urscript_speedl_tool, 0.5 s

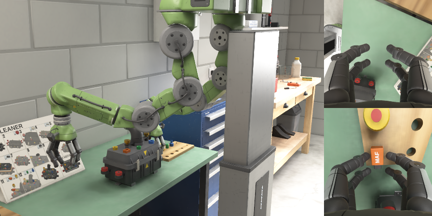R -41 667 1849, 0 100 0, 82 0 -57, 31, tips 18 -23 147, 18 24 146, -18 23 146, -18 -24 146. L -350 502 1266, 0 100 0, -96 0 29, 32, tips 18 24 146, 18 -24 147, -18 -24 147, -18 24 147. Base. Camera 1480, 0 23 97, 100 -1 0

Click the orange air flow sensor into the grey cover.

speedl(in_tool([0.001, 0.000, 0.002, 0.00, 0.00, 0.00]), a=5) # right
rq_move(210) # right
set_thumb([0.000, 0.009, 0.000]) # right
set_index([0.000, -0.008, 0.000]) # right
set_middle([0.000, -0.009, 0.000]) # right
set_ring([0.000, 0.008, 0.000]) # right
speedl(in_tool([0.000, 0.000, 0.000, 0.00, 0.00, 0.00]), a=5) # left
rq_move(190) # left
set_thumb([0.000, 0.000, 0.000]) # left
set_index([0.000, 0.000, 0.000]) # left
set_middle([0.000, 0.000, 0.000]) # left
set_ring([0.000, 0.000, 0.000]) # left
set_base([0.000, 0.000, 0.000])
